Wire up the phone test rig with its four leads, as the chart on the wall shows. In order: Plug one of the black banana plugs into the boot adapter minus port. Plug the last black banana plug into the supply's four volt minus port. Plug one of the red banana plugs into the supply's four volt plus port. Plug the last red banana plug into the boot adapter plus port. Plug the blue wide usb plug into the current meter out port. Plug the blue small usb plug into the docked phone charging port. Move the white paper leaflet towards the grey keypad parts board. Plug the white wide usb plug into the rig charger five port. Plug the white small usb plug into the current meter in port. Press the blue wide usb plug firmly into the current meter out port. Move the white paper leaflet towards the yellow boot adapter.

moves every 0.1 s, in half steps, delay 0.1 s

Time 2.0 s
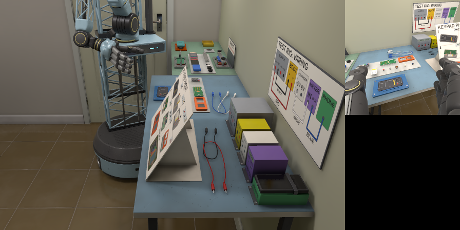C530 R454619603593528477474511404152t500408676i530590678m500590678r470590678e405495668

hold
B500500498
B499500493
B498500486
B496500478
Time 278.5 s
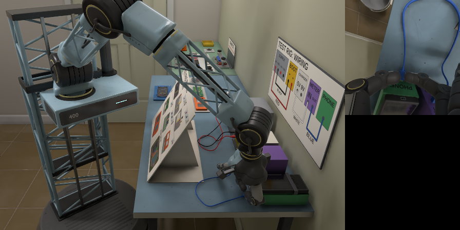C530 R557669417509598518470486594007t500484658i530621660m500514660r470625657e463532439

R502510498498500498500i500503497
R500508500
R498506504
R497502508i500503497
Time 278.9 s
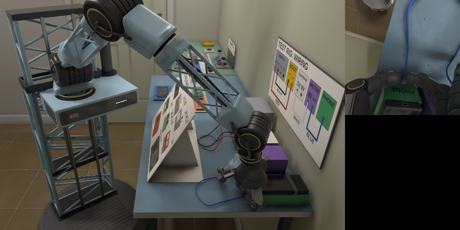C530 R558671416510598517470487594007t500484658i530620661m500514660r470625657e464534438

R497502510
R497502508i500503497
R497502506i500503497
R497502506i500503497m500502501
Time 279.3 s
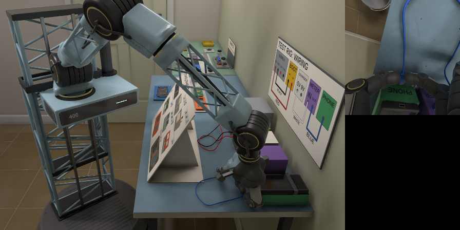C530 R557671418510598517470487594006t500484658i530618663m500513659r470625657e464533438

R500504504i500503497
R500506500m500502502
R500506500i500505496m500502502
Ri500506495
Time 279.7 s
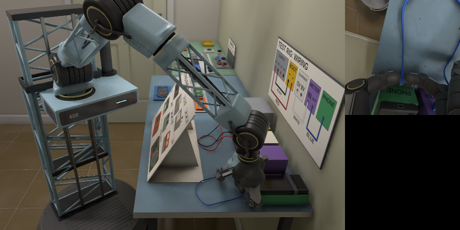C530 R557671418510598517470487594007t500484658i530616665m500514659r470625657e464533438

hold
Ri500505496m500503503
Ri500505496
Ri500505496m500503504
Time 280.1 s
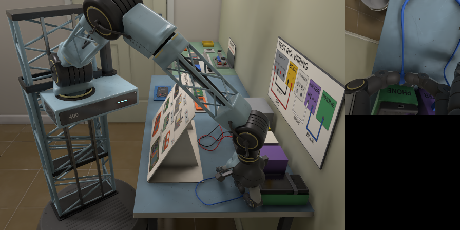C530 R557671418510598517470487594007t500484658i530620661m500514659r470625657e463533438

R500502502i500503497
R498500504t500499500m500503504
hold
R500500500502500502500m500499500
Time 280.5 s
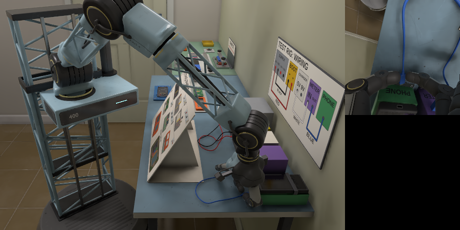C530 R557672419510598517470487594010t500483658i530624658m500517662r470625657e463533438

R502502496508500503500t500501500m500498498
R502504496508500503500t500501500
hold
R500502500502500500500m500499499
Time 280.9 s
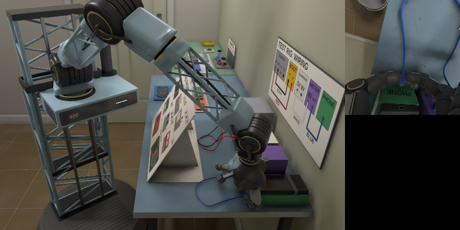C530 R557672418508598521470483594009t500484658i530624657m500516661r470625657e464535437

hold
Rm500498498
Rt500499501
hold
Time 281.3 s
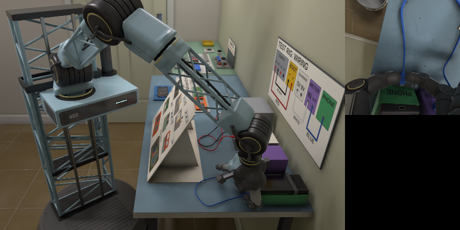C530 R557672419508597521470482594008t500484657i530624657m500516660r470625657e464536436

Rm500497499
hold
Rm500498499
Rt500502499i500497502m500496498r500498501
Ri500493506m500495498r500495504
Ri500493506r500494505
